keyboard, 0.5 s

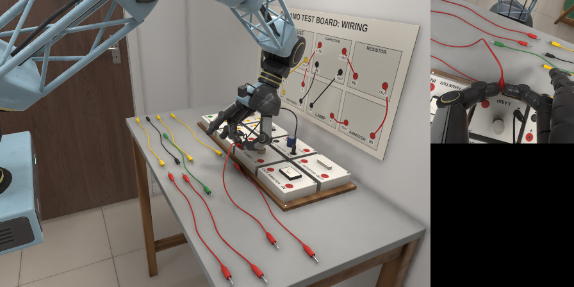R 71 410 790, -39 89 -23, -64 -8 76, 4, tips 0 -16 159, 30 98 175, 0 11 161, -30 95 176. Camera 503, 0 46 89, 100 0 0

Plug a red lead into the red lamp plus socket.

> f41 w1 x4
